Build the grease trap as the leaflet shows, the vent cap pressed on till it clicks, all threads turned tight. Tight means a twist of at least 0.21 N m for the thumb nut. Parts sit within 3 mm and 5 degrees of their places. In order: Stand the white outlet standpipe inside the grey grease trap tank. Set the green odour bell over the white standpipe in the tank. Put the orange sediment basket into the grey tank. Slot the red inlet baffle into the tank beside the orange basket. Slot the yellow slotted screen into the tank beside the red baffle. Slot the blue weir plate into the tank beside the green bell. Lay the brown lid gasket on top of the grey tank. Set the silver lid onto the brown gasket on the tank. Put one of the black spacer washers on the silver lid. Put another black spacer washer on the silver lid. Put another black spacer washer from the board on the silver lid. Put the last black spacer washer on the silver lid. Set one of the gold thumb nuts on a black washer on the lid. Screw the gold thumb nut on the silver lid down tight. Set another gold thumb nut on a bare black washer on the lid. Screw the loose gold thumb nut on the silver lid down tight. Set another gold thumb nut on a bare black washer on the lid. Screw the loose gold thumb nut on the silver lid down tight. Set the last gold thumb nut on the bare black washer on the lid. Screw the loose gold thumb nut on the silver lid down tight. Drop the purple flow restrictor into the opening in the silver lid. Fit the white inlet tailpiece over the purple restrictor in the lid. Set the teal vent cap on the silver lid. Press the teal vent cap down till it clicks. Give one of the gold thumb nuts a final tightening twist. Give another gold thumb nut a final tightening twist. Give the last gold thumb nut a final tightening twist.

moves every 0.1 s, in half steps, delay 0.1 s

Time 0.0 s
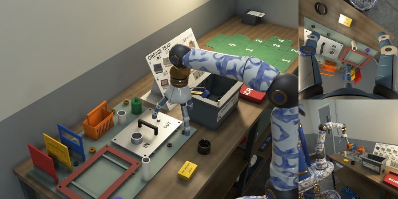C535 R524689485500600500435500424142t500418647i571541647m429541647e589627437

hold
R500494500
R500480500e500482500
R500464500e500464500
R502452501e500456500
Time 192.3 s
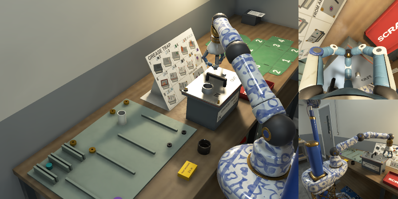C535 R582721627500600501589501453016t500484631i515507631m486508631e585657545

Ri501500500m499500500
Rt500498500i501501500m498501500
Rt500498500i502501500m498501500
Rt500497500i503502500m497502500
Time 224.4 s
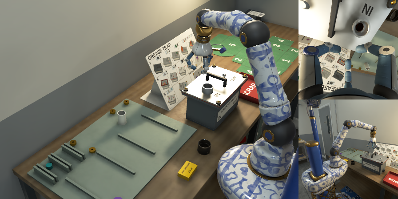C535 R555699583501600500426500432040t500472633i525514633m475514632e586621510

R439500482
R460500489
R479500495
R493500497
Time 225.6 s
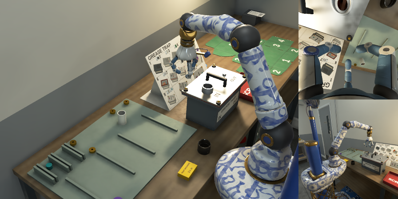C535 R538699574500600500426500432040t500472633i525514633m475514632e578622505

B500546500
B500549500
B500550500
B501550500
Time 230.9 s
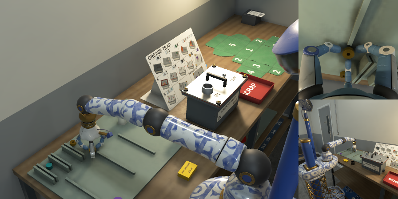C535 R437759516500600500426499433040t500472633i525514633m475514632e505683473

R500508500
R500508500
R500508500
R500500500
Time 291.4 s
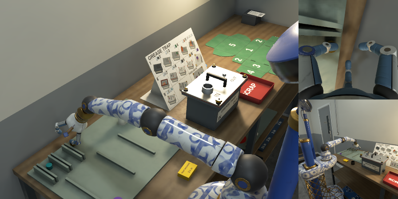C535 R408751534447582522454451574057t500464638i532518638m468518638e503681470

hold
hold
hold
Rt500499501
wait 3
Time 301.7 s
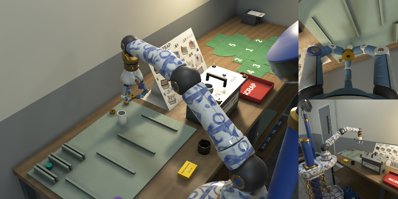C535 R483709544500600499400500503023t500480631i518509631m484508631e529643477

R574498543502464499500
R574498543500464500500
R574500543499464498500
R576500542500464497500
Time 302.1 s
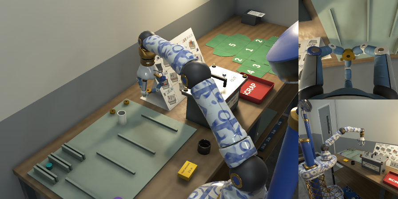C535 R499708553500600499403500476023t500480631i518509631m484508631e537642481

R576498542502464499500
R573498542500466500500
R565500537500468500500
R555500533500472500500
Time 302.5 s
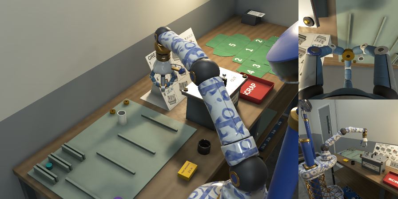C535 R516708562500600499413500451023t500480631i518509631m484508631e545644487

R539498521502482499500
R526500513502488499500
R512500506
hold
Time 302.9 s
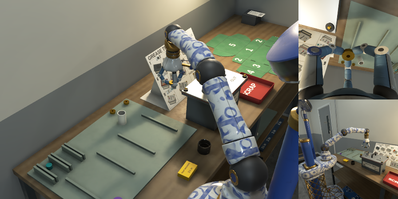C535 R525709567501600499422500438023t500480631i518509631m484508631e549645490

hold
hold
hold
Rt500506497m510495494
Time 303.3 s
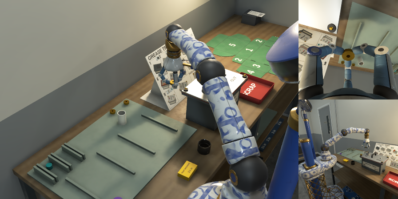C535 R525709568501600499422500437023t500480631i518509631m484508631e549646490

B500495500
B500487500
B500478500
B500470500
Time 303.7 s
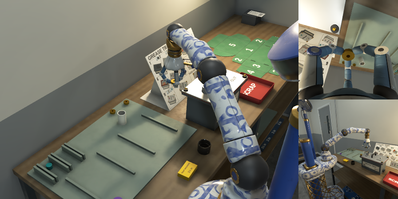C535 R527708571501600500422501437023t500480631i518509631m484508631e551646492

B500462500
B500457500
B500453500
B500449500
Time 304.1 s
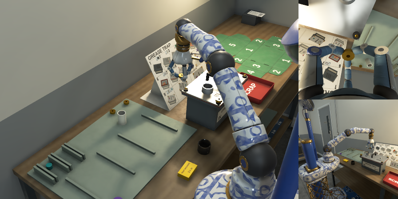C535 R538709584501600500422500438023t500480631i518509631m484508631e560646505

B500448500
B500448500
Rt500505497i491494494m509495495 B500452499
Rt500506497i490493493m510495494 B500455499
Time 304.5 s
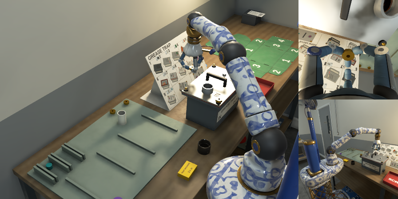C535 R552709602501600499422500438023t500480631i518509631m484508631e574646522

B500461500
B500467500
Rt500505497i490495494m508496495 B500476500
Rt500503498i493496496m506497497 B500484500
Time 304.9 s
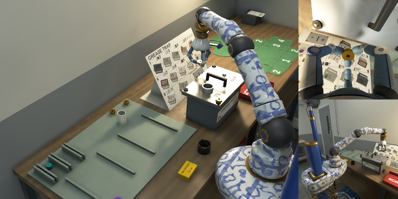C535 R562709615501600499422500438023t500479631i518508631m484508631e585646536

B500493500
Rt500504498
hold
hold
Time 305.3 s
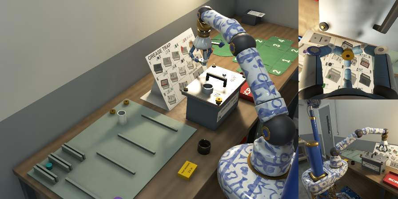C535 R563709617501600499422500438023t500479632i518508631m484508632e587646539

hold
R517500510500492500500
R537500521500482500500
R556502531500474500500
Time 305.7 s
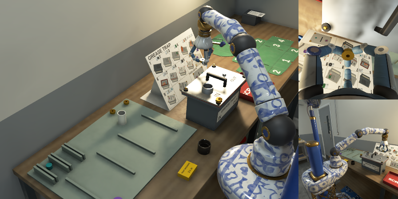C535 R565709618501600500425500434023t500479632i518508631m484508632e588646540

R561504535500470500500
R546520527500476500500t500505497i492496495m507496496
R525534514500488500500t500506497i490495494m508495495
R509526506500496500500t500507496i489495493m510495494
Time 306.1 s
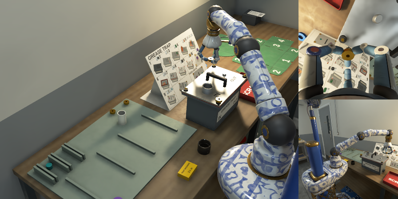C535 R576712624501600499438500422023t500479631i518508631m484508632e593652545

hold
Rt500506497i492495495m508496495
Rt500504498i494496496m506497496
hold
R504500502
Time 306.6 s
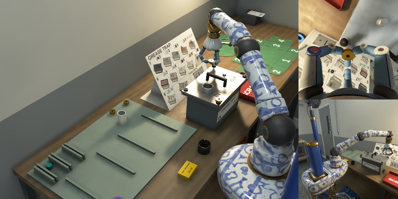C535 R577714625501600499439500421023t500479631i518508631m483507631e594653546

R508500501
R510502503
R510502503
R511502505
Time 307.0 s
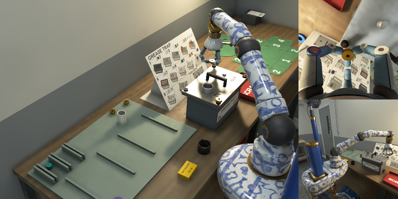C535 R578714625501600499439500421023t500479631i518508631m483507631e594653546

R511502505
R510502503
R510502503
R507504503
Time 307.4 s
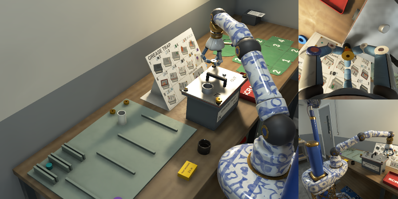C535 R580715626501600499439500421023t500479631i518508631m483507631e595654547

R504508502
R503510500
R502510499
R500508500
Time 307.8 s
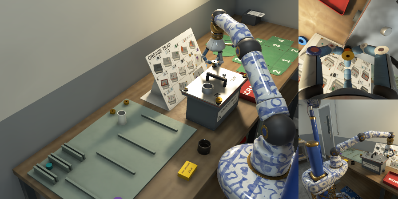C535 R581717627501600499439500421023t500479631i518508631m483507631e596654547

R500508500
Rt500505498i492495496m507497496
R500498500t500506497i491495495m509496495
Ri491494495
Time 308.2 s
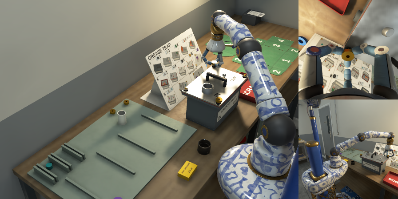C535 R581718627501600499439500421023t500479631i518508631m483507631e596654547

hold
hold
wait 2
R502502499500512500500t500504498i493496496m506497497
R502502499500530500500
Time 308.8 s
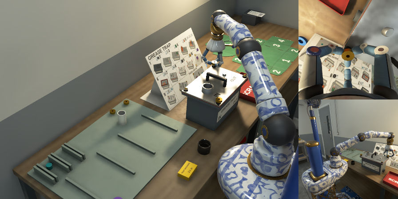C535 R581717627501600499438500422023t500479631i518508631m484507631e596655547

R500502500500562500500
R500502500500590500500t500506498i492495495m508496496
R500502497500604500500t500507497i491495494m509496495
R500502497500606500500i490494494m510495495
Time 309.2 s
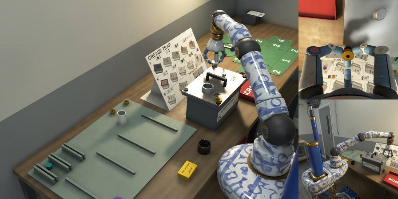C535 R581718627501600499407500463023t500479631i518508631m483508631e595655547

R500502497500604500500m510495494
R500502497500604500500
R499502498500606500500
R498502497500604500500
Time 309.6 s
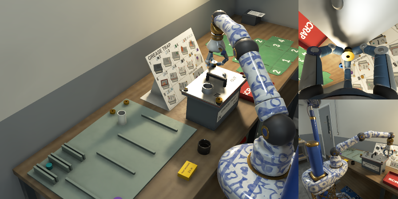C535 R582718627501600500408501539023t500479631i517508631m483508631e593654546

R498502497500604500500
R498502497500604500500
R498502497500606500500
R498502497500608500500
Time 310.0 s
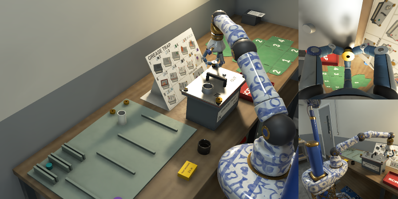C535 R582718627501600500462501592023t500480631i517508631m483508631e591655546

R496502498500608500500
R496502498501604502500
R496502498501604502500
R496502498500606500500
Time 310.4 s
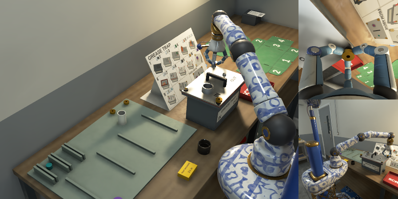C535 R582718627501600500539500592023t500480631i518508631m483508631e589656546

R494502499500604500500
R494502499500604500500
R494502499500604500500
R494502499502606499500
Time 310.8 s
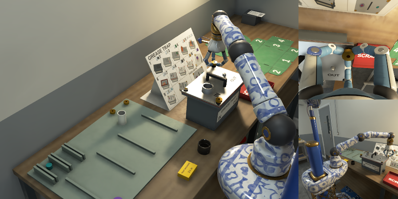C535 R582718627501600499593500538023t500480631i518508631m484508631e588656546

R496502501502606499500
R496502501500604500500e484510499
R496502501500606500500
R496502501500606500500
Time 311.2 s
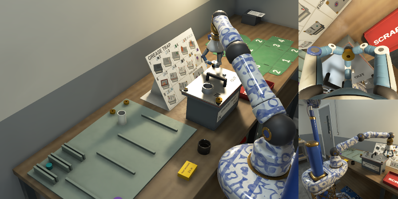C535 R582718627501600499592499461023t500480631i518508631m484508631e585657546

R497502500500606500500
R498502501500598500500
R498502501500574500500
R498502501500546500500
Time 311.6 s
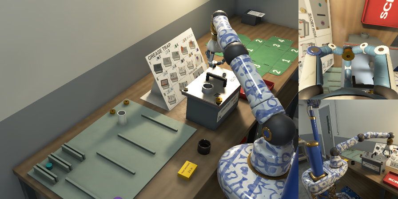C535 R582718627501600499542499409023t500480631i518508631m484508631e584658546

R498502501500532500500
R498502501500528500500
R498502501500528500500
R500502500500528500500
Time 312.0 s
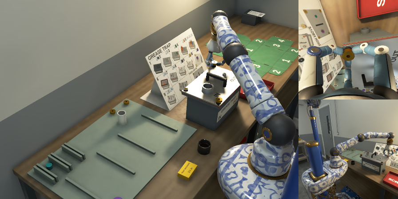C535 R582718627501600500519499402023t500480631i518508631m484508631e583659546

R502506499500528500500e475524503
R500504500500520500500e468536503
R498502501i490496495m509495495
R498502501500502500500
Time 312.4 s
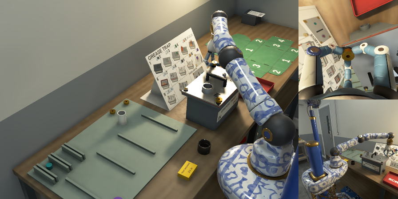C535 R581718627501600500501500400023t500479631i518508631m484508631e579662546

hold
hold
R500500500
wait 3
R500500500
hold
hold
